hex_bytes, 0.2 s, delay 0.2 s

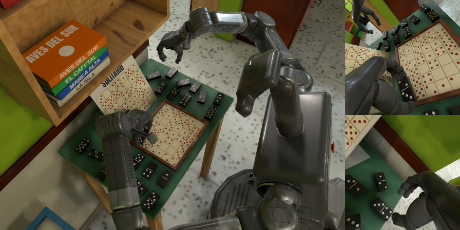R -6 807 814, 0 100 0, -94 0 34, 39, tips 15 20 124, 24 74 125, 7 74 125, -10 40 66, -21 39 60. L -99 821 479, 0 100 0, -38 0 -93, 51, tips 15 -13 125, 24 -79 125, 7 -79 125, -10 -41 57, -22 -41 52. Base. Camera 877, 0 83 56, 100 0 0

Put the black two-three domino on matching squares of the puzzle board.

80080680480080080097880080080080080080080080080080080080080080080090C69B8138138024479F78008008008008008008008008007F57ED7F0800800800800800800
